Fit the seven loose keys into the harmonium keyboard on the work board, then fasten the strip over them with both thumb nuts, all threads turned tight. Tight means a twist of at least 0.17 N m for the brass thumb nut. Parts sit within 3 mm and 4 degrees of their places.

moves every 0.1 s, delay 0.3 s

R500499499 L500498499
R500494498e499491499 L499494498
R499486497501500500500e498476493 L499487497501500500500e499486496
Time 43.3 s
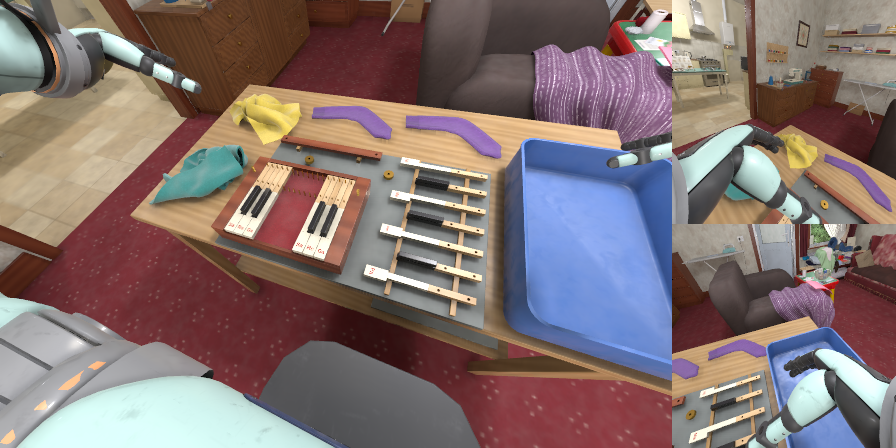C558 R585559306439567542577537553081t513490603i518589604m503590605e632546216 L447539334559566547566495425081t513510603i518411604m503411605e374544275 E522547

R499479497e497467492 L499480496e497475493
R500479497e496469494 L499479497e498472493
R500486499e497477498 L500486499e499478496
R501496501499500500500e498489500 L501495502499500500500e500489499
R502500502e499497502
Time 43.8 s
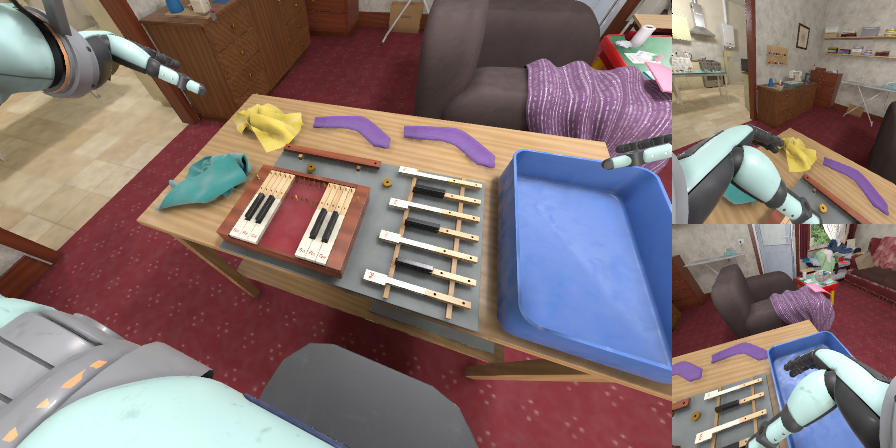C557 R586559309439567542577536553081t513490603i518589604m503590605e632543216 L448539336559566547566495425081t513510603i518411604m503411605e375545276 E522547

Re500501501 L500500501
hold
hold
hold
L501498498
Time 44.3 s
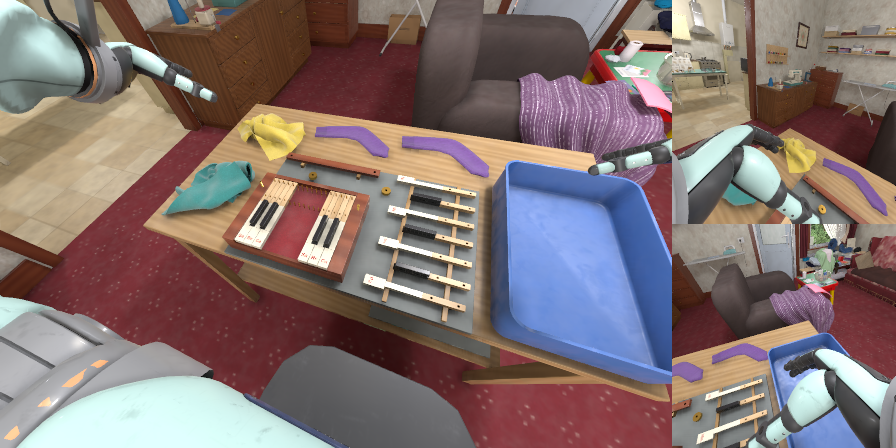C556 R587562311439567542577537553081t513490603i518589604m503590605e632541217 L449542340559566546566494425081t513510603i518411604m503411605e375543277 E522547

L504500498499502499500
L508503496497505497500
L511505494495507494500
L515506491493509492500e500504500
L520507488491511490500e499502499
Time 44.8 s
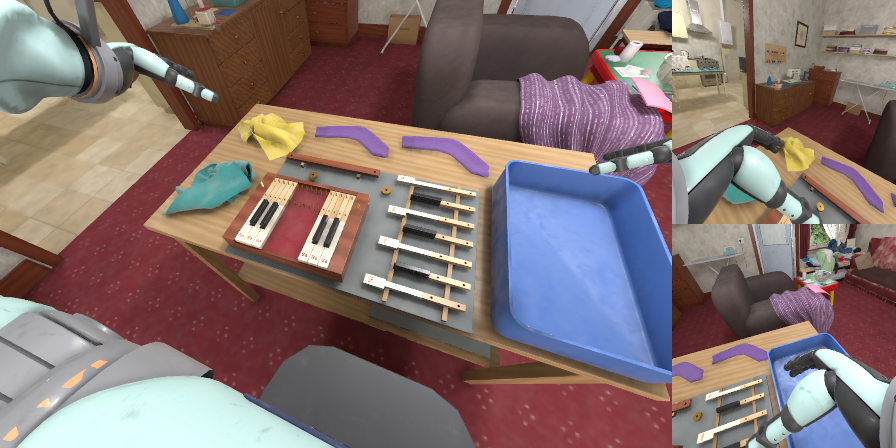C556 R587562311439567542577537553081t513490603i518589604m503590605e632541217 L450542339561566544564493423081t513510603i518411604m503411605e375543278 E522547

L524506485489512487500e500504501
L527504481487514483500e500506500
L530501478486515479500e500509500
L531494475484515476500e500509501
R499499499 L531487473481515472500e500510502
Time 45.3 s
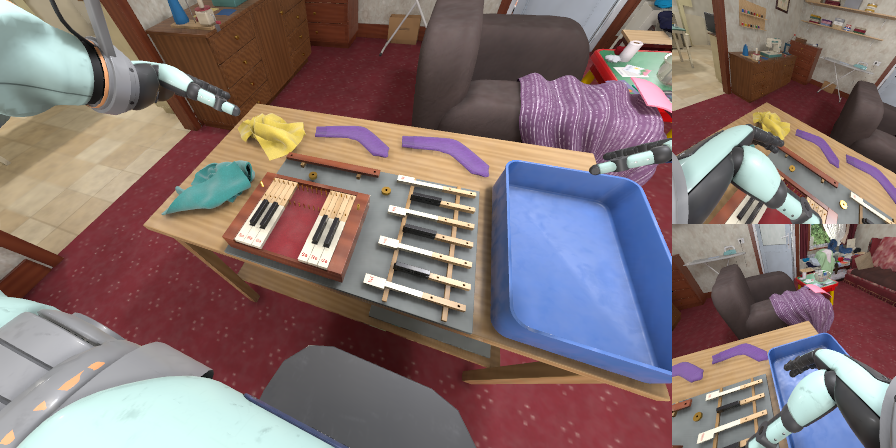C556 R587561311439567542577537553081t513490603i518589604m503590605e632540217 L462546332579558521545469416081t513510603i518411604m503410605e375545278 E522547

L529479473478514467500e499510500
L524470475476512464500e500511500
L518462480473510461500e500512500
L510455489470507459500e501513501
L501451500467503458500e501515502
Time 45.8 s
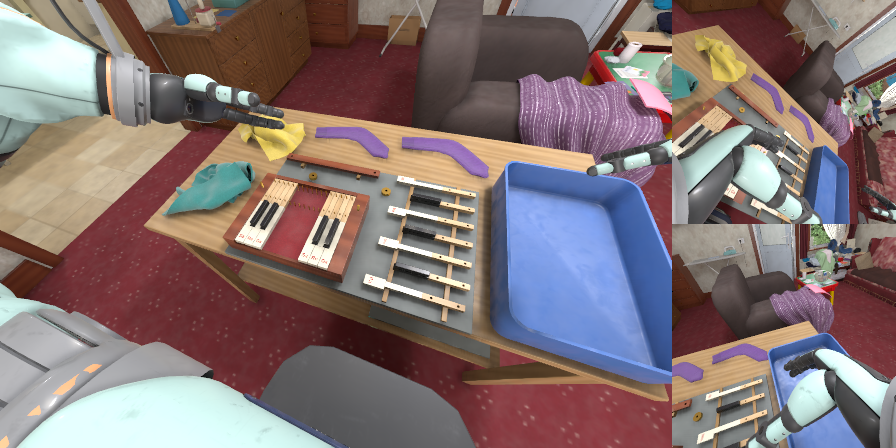C556 R587562311439567542577537553081t513490603i518589604m503590605e632541217 L479539318598510484496430429081t513510603i518411604m503410605e375550278 E522547

L491452512463500457500e502515502
L482458526460497458500e502516502
L475469538458495460500e502515502
L471484547455493463500
L469501554452491466500
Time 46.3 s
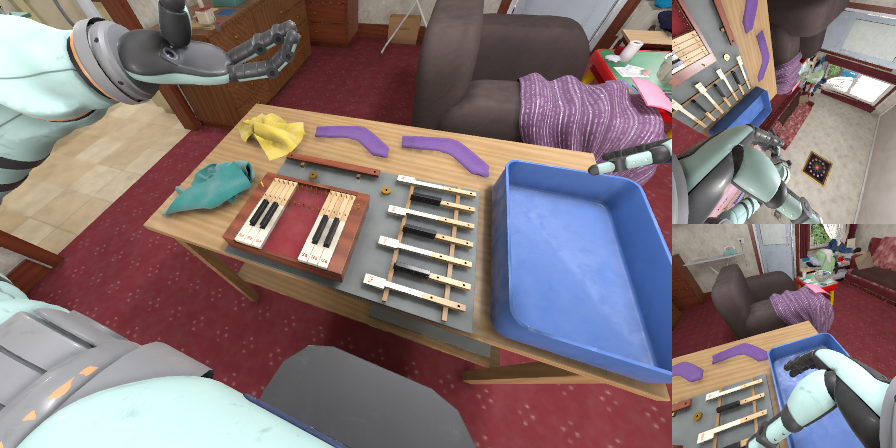C556 R587562311439567542577537553081t513490603i518589604m503590605e632541217 L480512319573431499433429478081t513510603i518411604m503410605e375556279 E522547

L469517554451490470500e503514502
L473534550450490475500e503512502
L479548542450490480500e505511504
L484558533451491483500e505510504
L490563522453493486500e503508503
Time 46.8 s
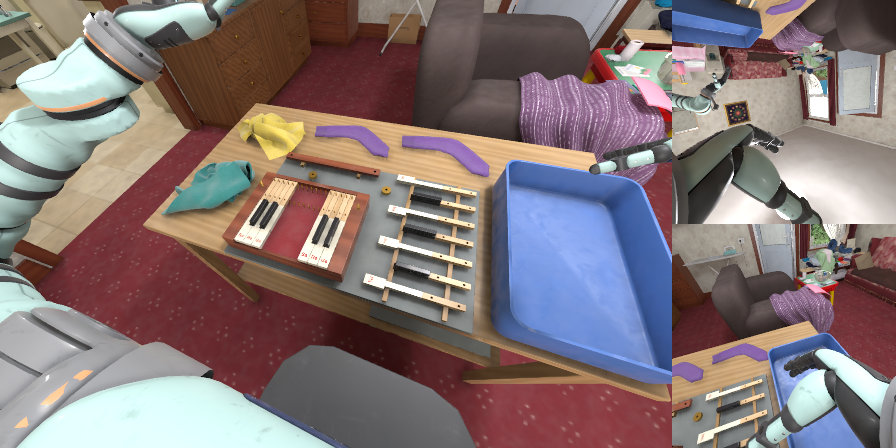C556 R587561311439567542577537553081t513490603i518589604m503590605e632541217 L463511349518434573402480506081t513510603i518411604m503410605e377563279 E522547

L495564510454495489500e503507503
L499561500456497491500e503506503
L503556492458499491500e503504504
L506550486461499490500e503502505
L507542483464498489500e502501504
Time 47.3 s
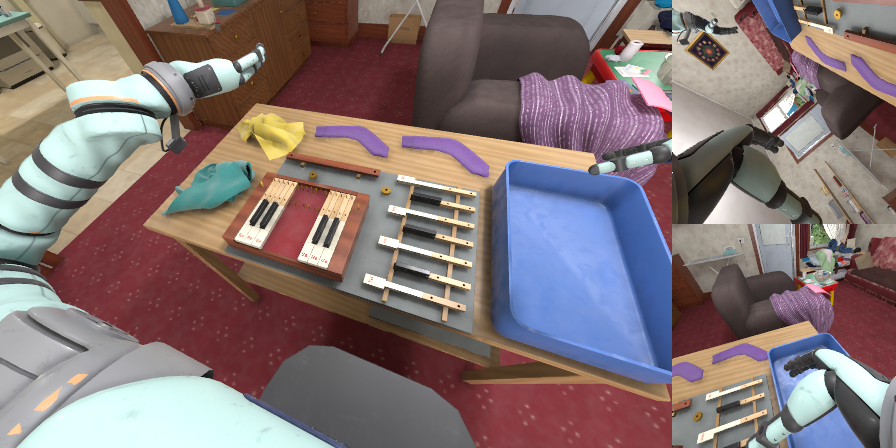C556 R587562311439567542577537553081t513490603i518589604m503590605e632541217 L456548363498515599401510496081t513510603i518411604m503410605e379570281 E522547

L507534483467498490500e502501504
L506526483471498491500e503500505
L505519485477497493500e502500504
L504512488483498495500e501500503
L503506492490499497500e501500502
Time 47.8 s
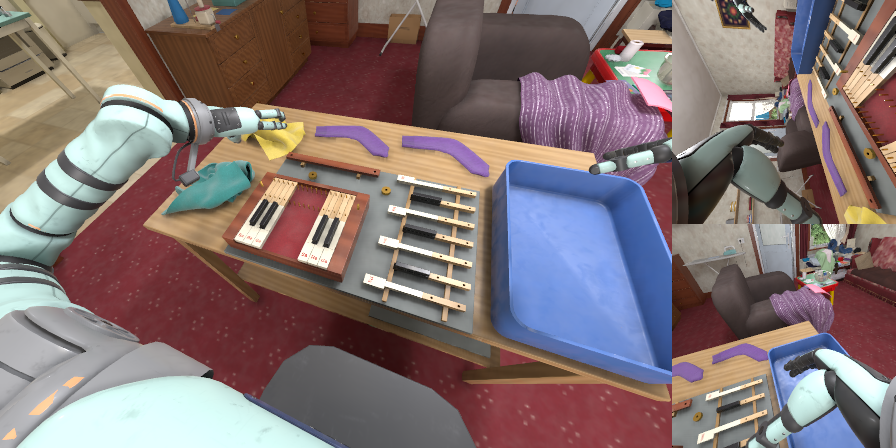C556 R587561311439567542577537553081t513490603i518589604m503590605e632541217 L459574355504574567404522482081t513510603i518411604m503410605e380572282 E522547

L501502496495500498500
hold
L500499499500500500500
hold
hold
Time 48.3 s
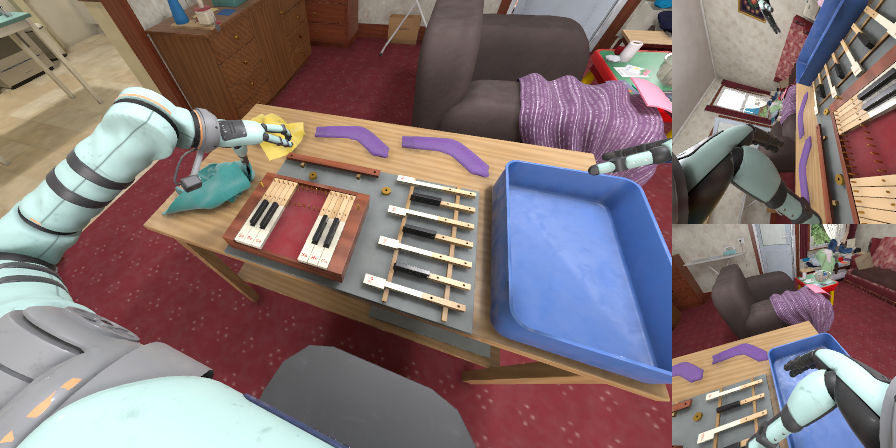C556 R587562311439567542577537553081t513490603i518589604m503590605e632541217 L461581350509587549406524474081t513510603i518411604m503410605e381573283 E522547

R499499499500500501500
R496499498500499503500
R491498497500498506500
R485498497500498511500e500504501
R480497496499497516500e500505501
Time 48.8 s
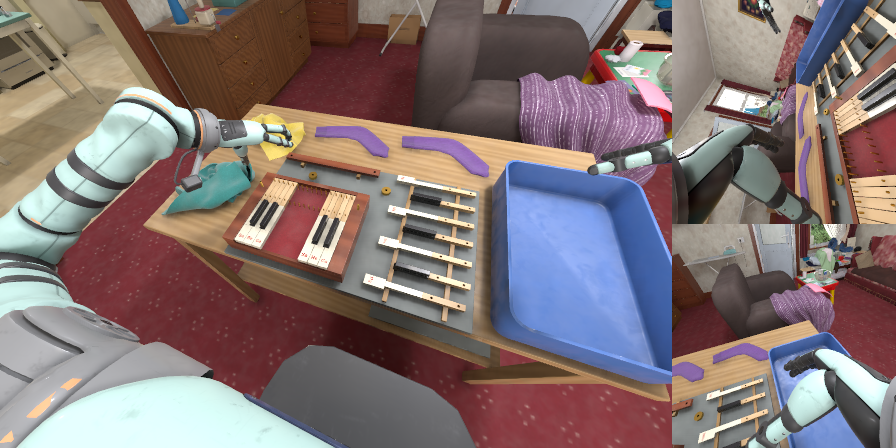C556 R586562311438567542576538553081t513490603i518589604m503590605e632541217 L461581350508587549406524474081t513510603i518411604m503410605e381573283 E522547

R475494495499496521500e501505498
R471490494499496525500e501509499
R469485492498497530500e501511498
R469479491498498535500e500512498
R472472492497499540500e501514496
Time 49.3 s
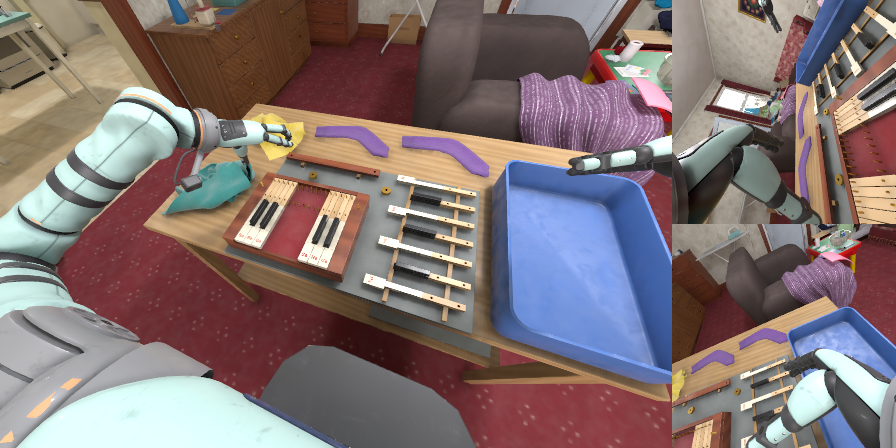C556 R575559309420547537559558556081t513490603i518589604m503590605e632543217 L461580350508587549406524474081t513510603i518411604m503410605e381572283 E522547

R478465493495501544500e500515497
R486459494493503548500e500517495
R497455497492505551500e500518493
R510455500489507554500e499519493
R524459504486509556500e499520491
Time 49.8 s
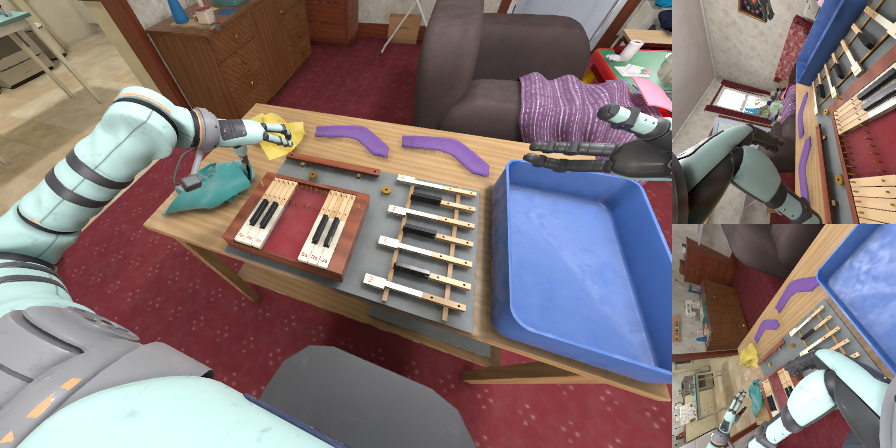C556 R560543306408484536504586550081t513490603i518589604m503590605e633549215 L461580350508587549406524474081t513510603i518411604m503410605e381572283 E522547

R537467508484511556500e498521492
R548478511482512556500e498521490
R555492512479513557500
R559507510476514556500
R558522507474514554500e496518486
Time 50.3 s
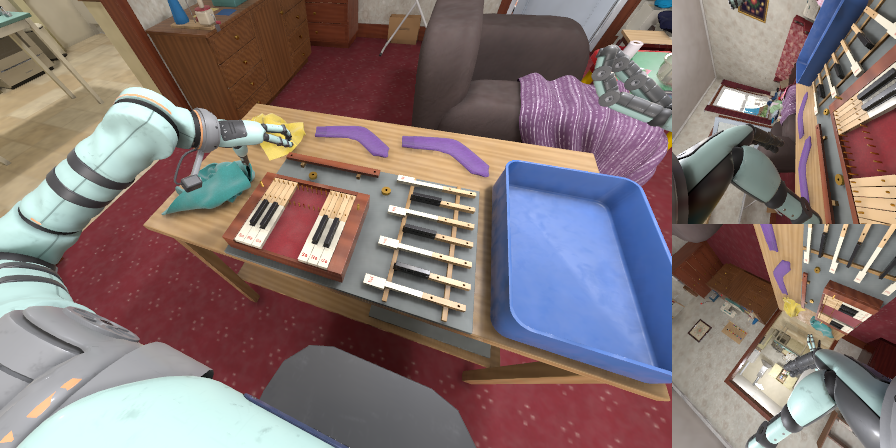C556 R573520309468428561430561536081t513490603i518589604m503590605e633557210 L461580350508587549406524474081t513510603i518411604m503410605e381573283 E522547

R553536503473514551500e495518488
R545547498472513548500e496515485
R535553492471512545500e496513485
R525554487471510540500e495512487
R515552482473509536500e496510486
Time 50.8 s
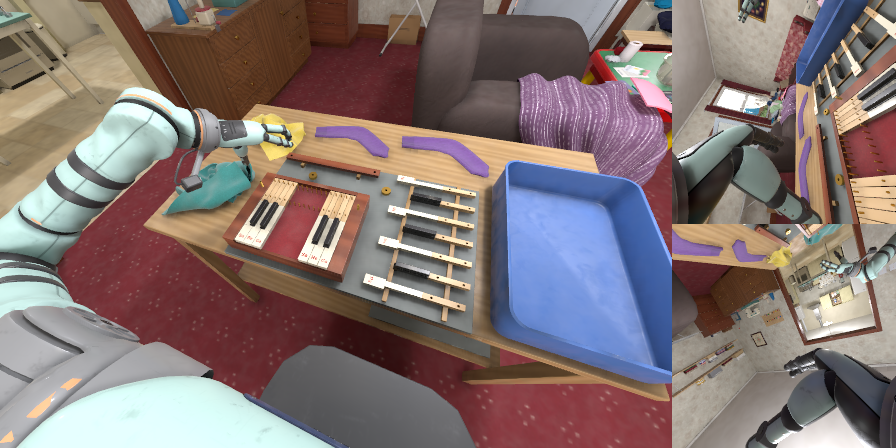C556 R606533315545475586411494545081t513490603i518589604m503590605e631566202 L461581350508587549406524474081t513510603i518411604m503410605e381573283 E522547

R508548477474508532500e496507487
R503542475475506527500e497504489
R498534475478504523500e497502491
R495528476480503519500e498500492
R494521478483502516500e499498493
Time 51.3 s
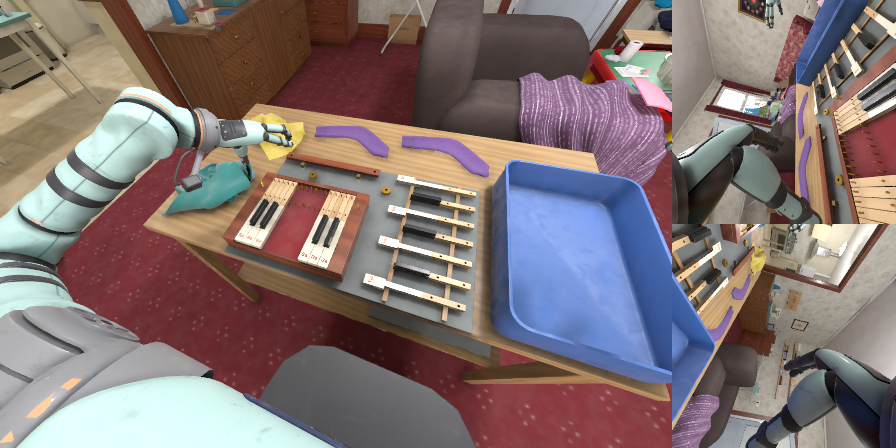C556 R616564305549552570435469569081t513490603i518589604m503590605e628572194 L461580350508587549406524474081t513510603i518411604m503410605e381573283 E522547

R494515481486501512500e500497495
R495510485490500509500e499500497
R497506490493500506500e500499498
R498503494e500498500
Re500499501
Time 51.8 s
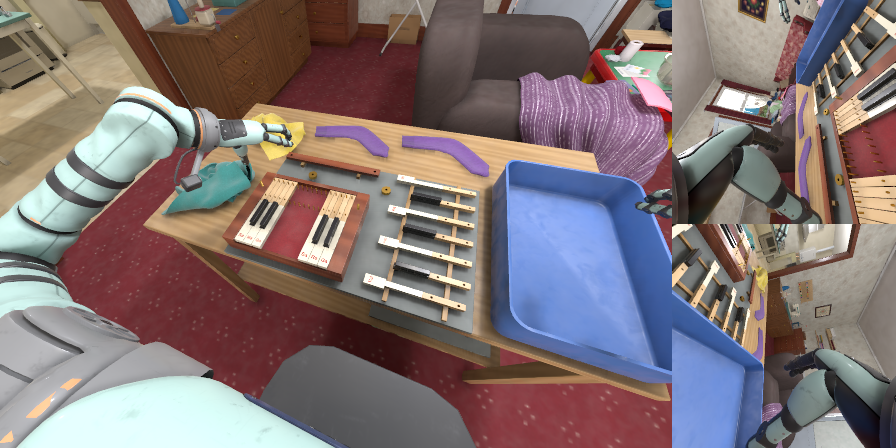C556 R613579293531583546447475581081t513490603i518589604m503590605e627573189 L461580350508587549406524474081t513510603i518411604m503410605e381572283 E522547

hold
R500498499500500500500
hold
B500501500
B499507500
B498516500
R496497500 B497526500
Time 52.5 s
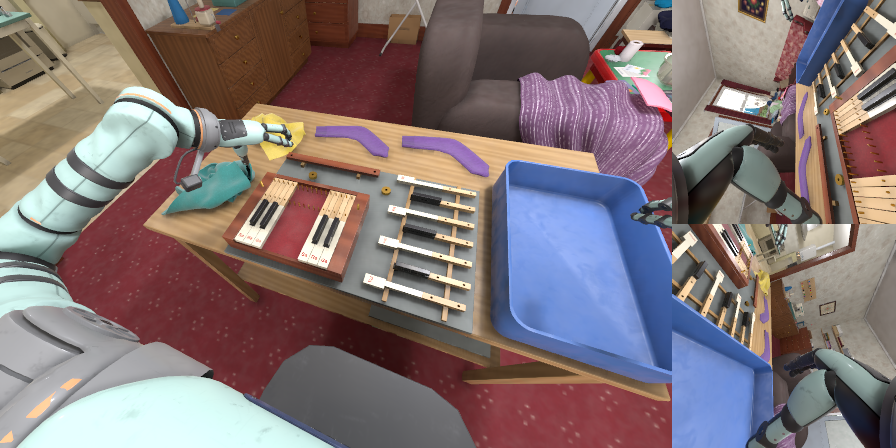C556 R612580291527587542448476582081t513490603i518589604m503590605e627573188 L461580350508587549406524474081t513510603i518411604m503410605e381572283 E522547

B496535500
B495544500
B495551499
B494557499
B493562500
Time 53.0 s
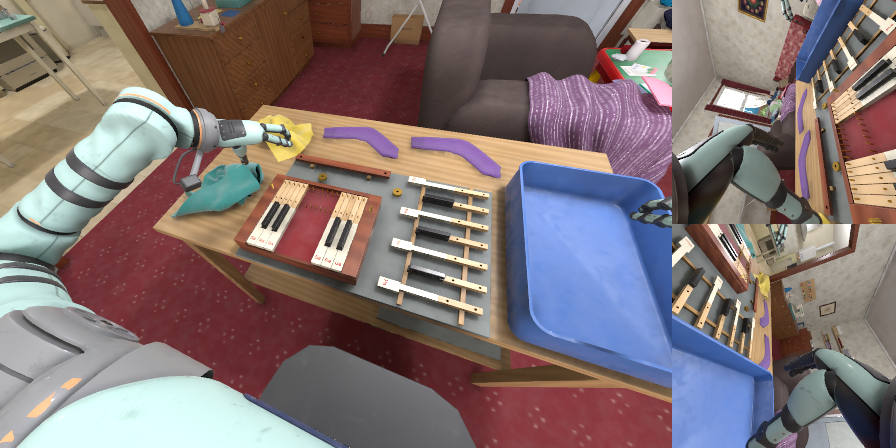C556 R612581291527587542448476582081t513490603i518589604m503590605e626573188 L460580350508587549406523474081t513510603i518411604m503410605e379573283 E522547

B493565500
B493566500
B493566500
B493565499
B493562499
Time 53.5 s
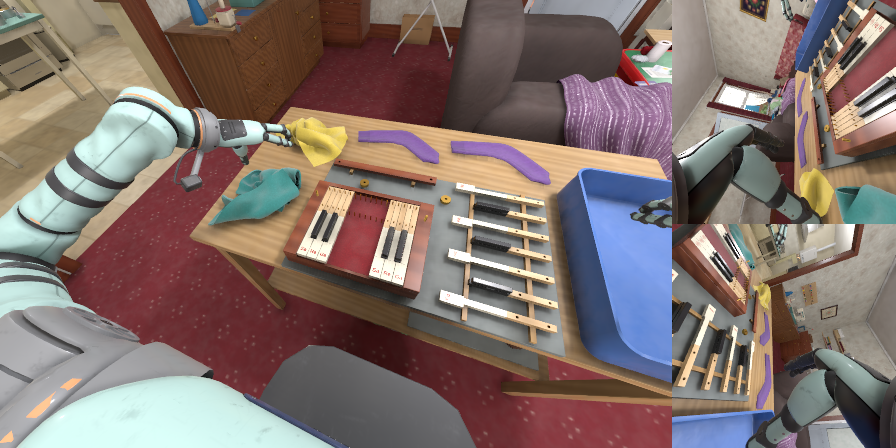C556 R612580291527586542448476582081t513490603i518589604m503590605e626573188 L461580350508587549406524474081t513510603i518411604m503410605e380572283 E522547

B494557500
B495551500
B495544500
B496536500
B497526500
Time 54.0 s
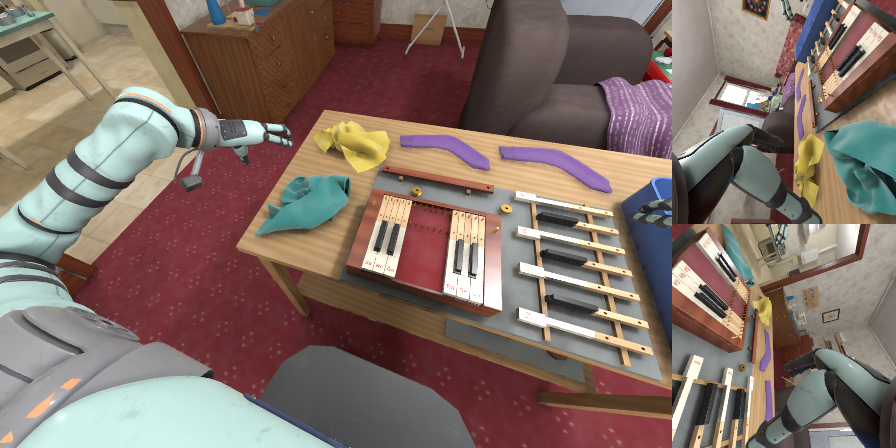C556 R613580291528586542448476582081t513490603i518589604m503590605e628573187 L461581350509587549406524474081t513510603i518411604m503410605e382572283 E522547

B498516500
B499507500
L503497498
hold
hold
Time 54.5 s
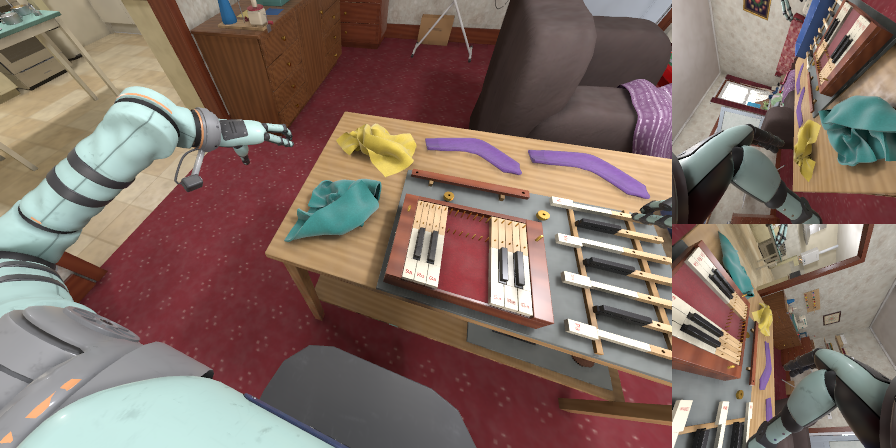C556 R613580291528586542448477582081t513490603i518589604m503590605e628573187 L462581350509587549406524474081t513510603i518411604m503410605e382572283 E522547

hold
hold
E491497
E468487
E435474
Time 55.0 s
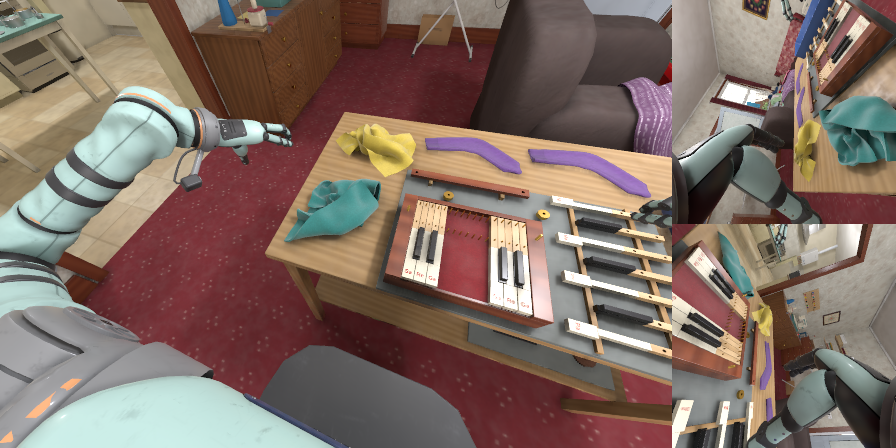C556 R612580291527586542448476582081t513490603i518589604m503590605e627573188 L461580350508587549406524474081t513510603i518411604m503410605e381572283 E522547

E407463
E395458
E404462
E431473
hold
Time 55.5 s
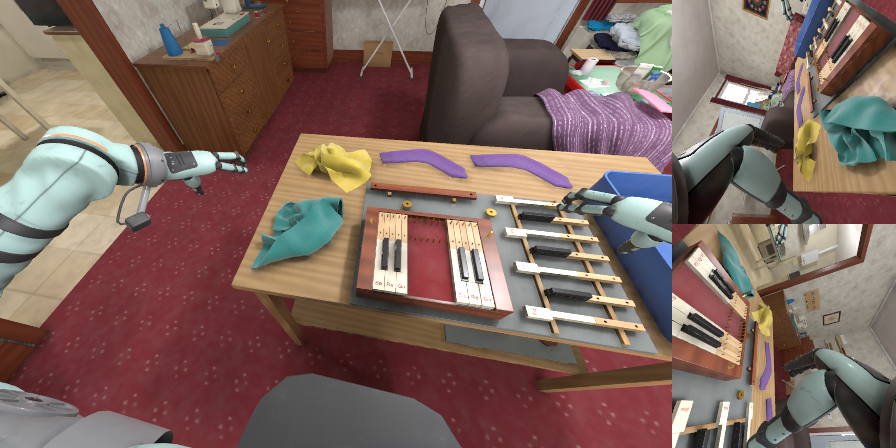C551 R596582313517586547431476569081t513490603i518589604m503590605e633574215 L436582337497587550414524454081t513510603i518411604m503410605e372574254 E509542

hold
hold
hold
hold
hold
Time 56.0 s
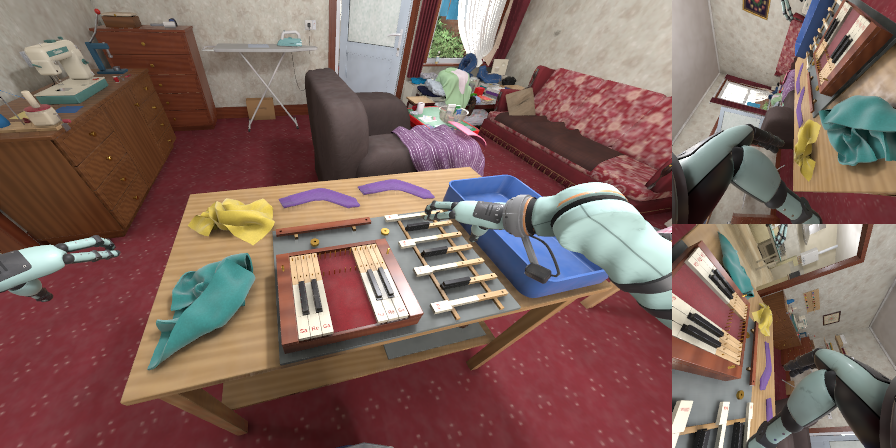C543 R562584338500586550412476541081t513490603i518589604m503590605e630577260 L403584306480587546435524427081t513510603i518411604m503410605e372576206 E488534

hold
hold
Ri501500500
Rm501500500
Ri502500500m502500500
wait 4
R500499501500501500500i500499501m500499500
R501503511498505501500t500506501i500491501m500494500
R502507523495509503500t500511501i500486501m500488500
R503512536492514505500t500512501m500488500
R504516546492518506500t500512500i500490499m500488500e482508533
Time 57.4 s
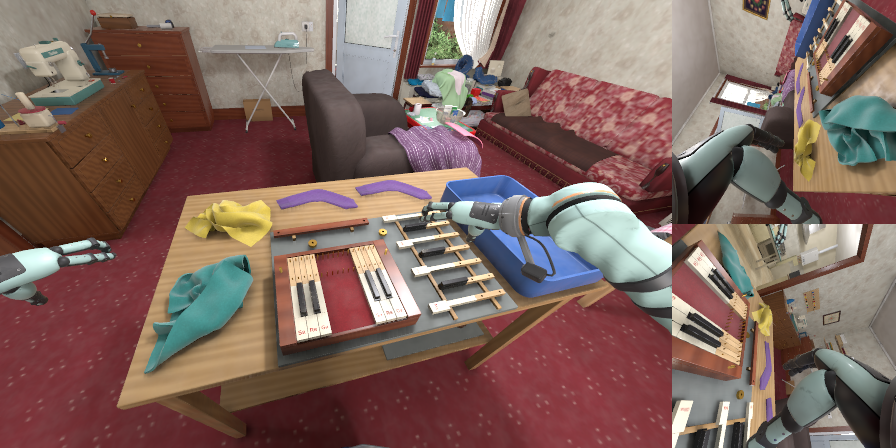C543 R561584339500586550412476541081t513490603i520589604m505590605e630577261 L403584305480587546436524427081t513510603i518411604m503410605e372576205 E488533

R505518549501519507500t500511500i500489500m500488500e477527525
R504518548510519508500t500512500i500488500m500488500e473540516
R505517548508519508500t500512500i500488500m500488500e468536519
R505516547502518508500t500511500i500489500m500488500
R503514537505514508500t500510500i500495500m500495500
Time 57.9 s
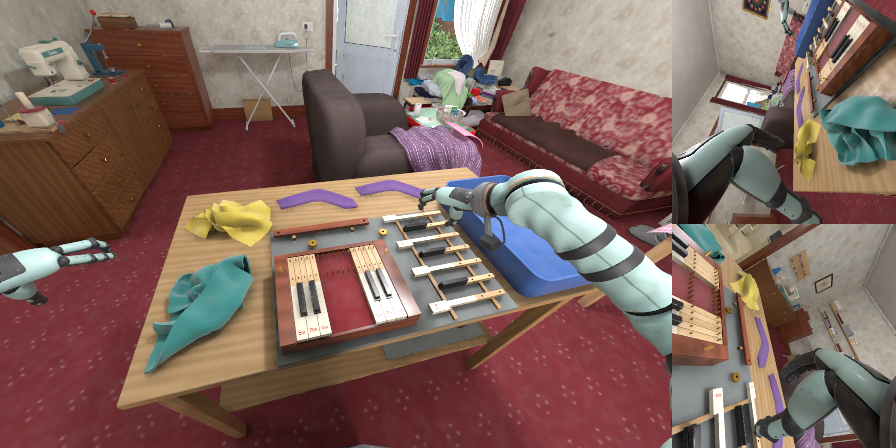C543 R563592360504591541429473565053t513506605i520571605m505573605e623581273 L403584305480587546436524427081t513510603i518411604m503410605e372576205 E488533

R501511527508510506500t500503500i500496500m500495500
R502509526497510505500t500504500m500497500
R503511530483511506500t500503499i500497499m500497499
R503515531475511506500t501513497i499493499m500493498
R503519529474510506500t500503500i500499500m500498500
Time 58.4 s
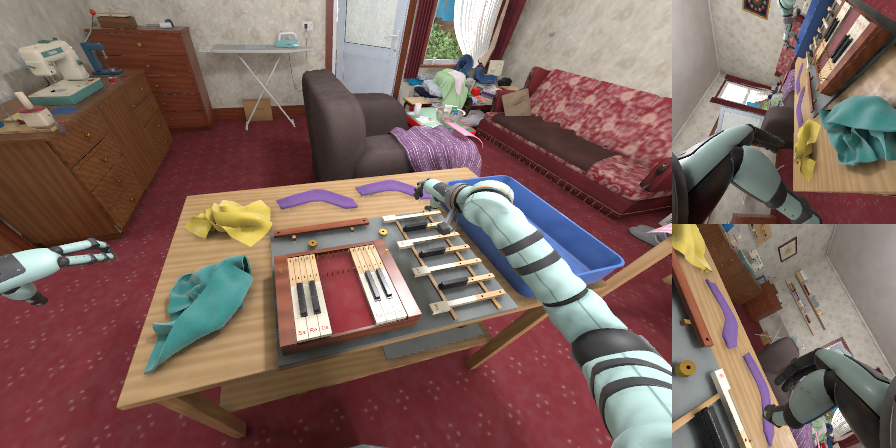C543 R565601382504587550454457578025t513520605i520557605m505559605e608595281 L403584305480587546436524427081t513510603i518411604m503410605e372576205 E488533

R502526522480508504500t501508498i500497499m500496499
R502532515486506502500t499495501i501504500m500503501
R501528507493504501500
R500519501i500503501
R501510499
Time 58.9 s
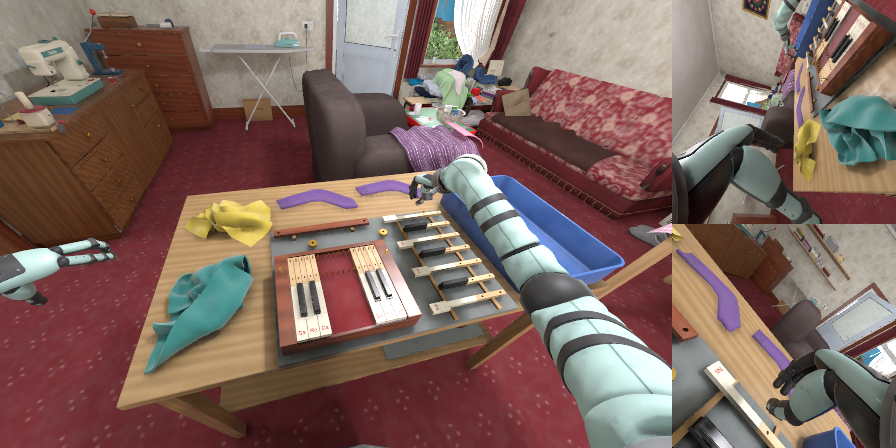C543 R567613397500599512473489596013t513528604i520553605m505553605e592585300 L403584305480587546436524427081t513510603i518411604m503410605e372576205 E488533

R501503499500500500500
hold
hold
hold
hold
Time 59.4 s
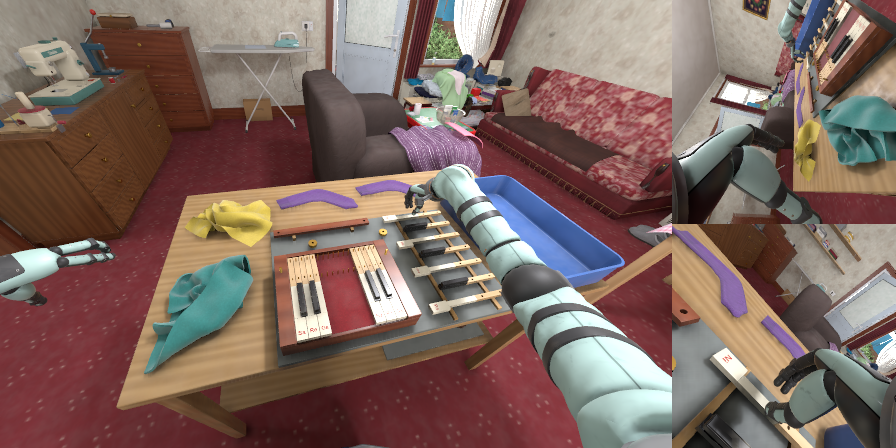C543 R567623399499600505476495597020t512523604i520556605m505556605e587585303 L403584305480587546436524427081t513510603i518411604m503410605e372576205 E488533

hold
hold
hold
R501497498
R501497497
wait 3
R501508500
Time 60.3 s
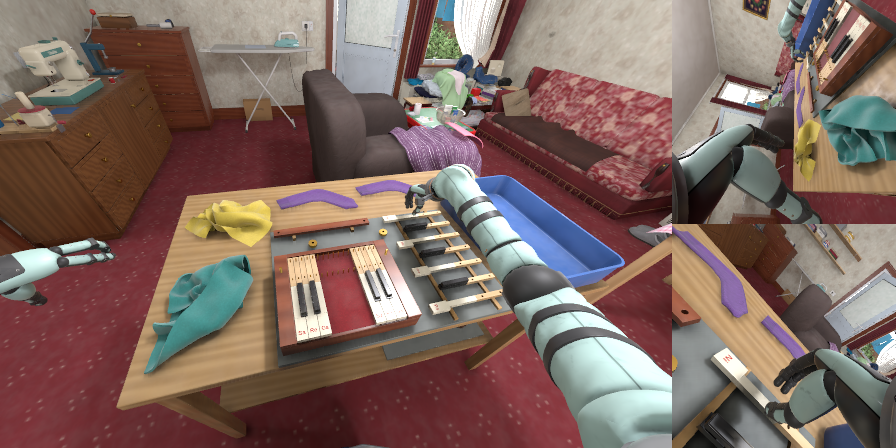C543 R567622399499600505476495597020t512523604i520556605m505556605e587586302 L403584305480587546436524427081t513510603i518411604m503410605e372576205 E488533

R502516500
R501516499
R500511498
R500505498
hold
hold
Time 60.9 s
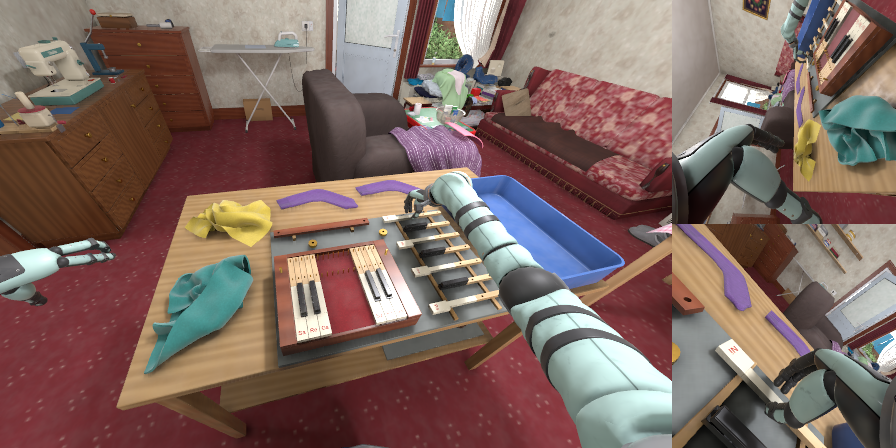C543 R567628399499600505476495597020t512523604i520555605m505556605e586587302 L403584305480587546436524427081t513510603i518411604m503410605e372576205 E488533

hold
Rt501506500i498493500m498493500
hold
hold
hold
Rt500504500i500498500m500498500
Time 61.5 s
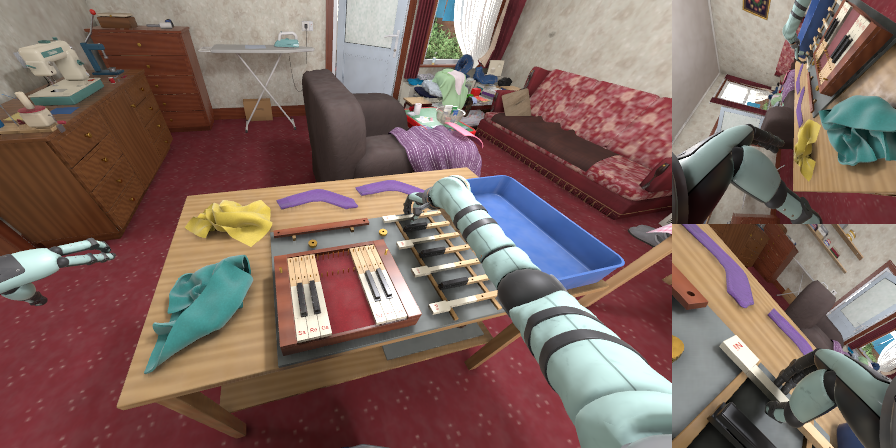C543 R567630399499600505476495597015t513526604i519553606m504553605e586588302 L403584305480587546436524427081t513510603i518411604m503410605e372576205 E488533

Rt500507499i499497499m500497499
Rt500509499i499496499m500496499
Rt500510498i499495498
Rt500511498i500495498m501495498
Rt501511497i501494498
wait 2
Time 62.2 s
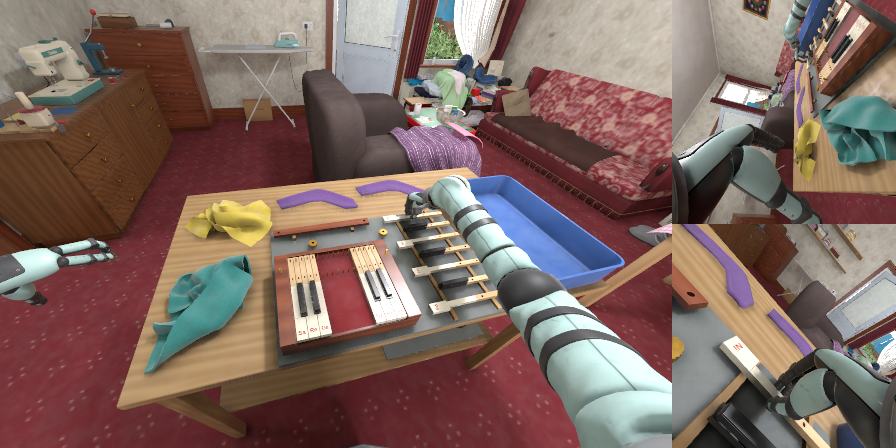C543 R567630399499600505476495597008t513529605i517550606m503550606e586588302 L403584305480587546436524427081t513510603i518411604m503410605e372576205 E488533

R500487499
R500472499
R498459496500498501500
R495452490500495501500
R487460477500487500500
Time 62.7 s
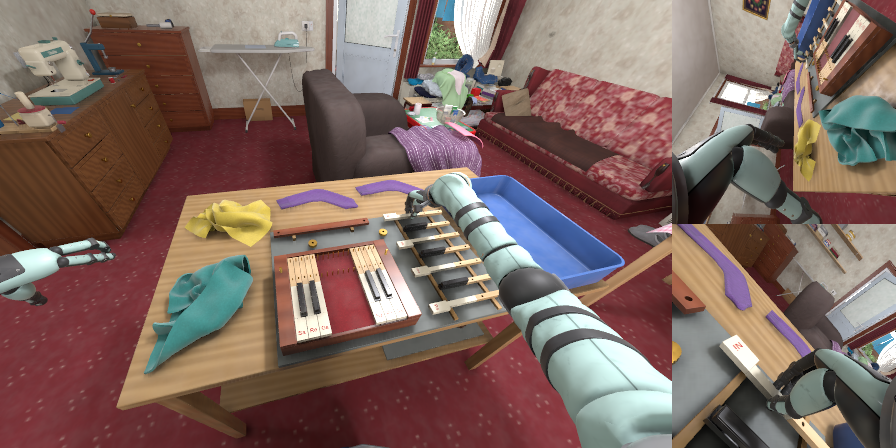C543 R567626399499600505476495597008t513529606i519550606m504549606e586587302 L403584305480587546436524427081t513510603i518411604m503410605e372576205 E488533

R478474464499478500500
R473487457499472501500
R471495454499470501500
R471498454498470501500
R470499454498470501500
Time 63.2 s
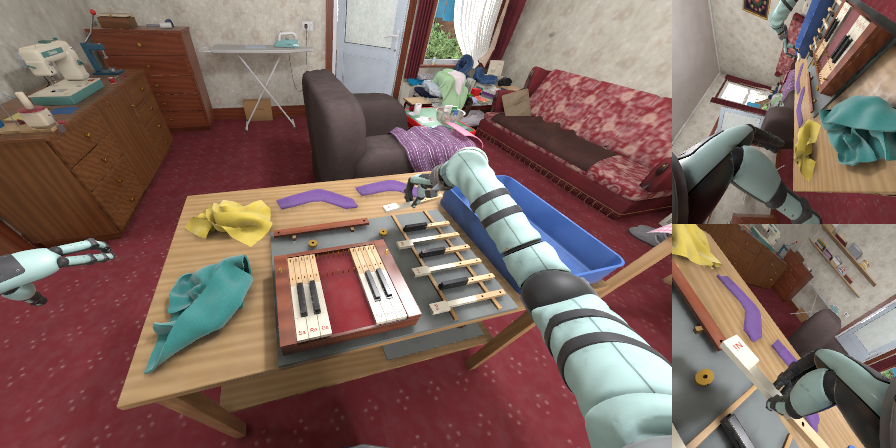C543 R560607387498600505453494588008t513529606i519550606m504549606e594585300 L403584305480587546436524427081t513510603i518411604m503410605e372576205 E488533

R470500453498470501500
R470499453498470501500
R470499453498470500500
R470499453497469500500e494505501
R470500453497469501500
